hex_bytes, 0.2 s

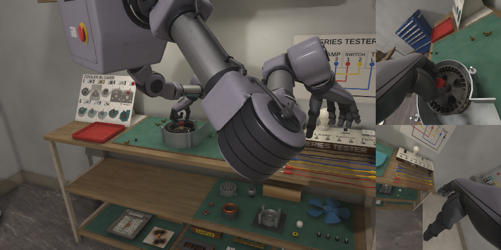R 323 333 722, 0 100 0, 82 0 57, 96, tips 15 -12 123, 26 105 124, 5 106 125, -16 106 122, -40 102 103. L -75 562 1397, 0 100 0, 100 0 -4, 23, tips 15 -28 124, 22 -67 125, 5 -66 125, -11 -40 64, -27 -38 57. Base. Camera 667, -3 38 92, 100 8 0

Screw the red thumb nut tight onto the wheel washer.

8008008008008008000008008008008008008008008008008008008008008008008078067FE7FC806CE5EE18017C07EF80081A7F78008217FA8037FF7DD7FE7F97EA800800800
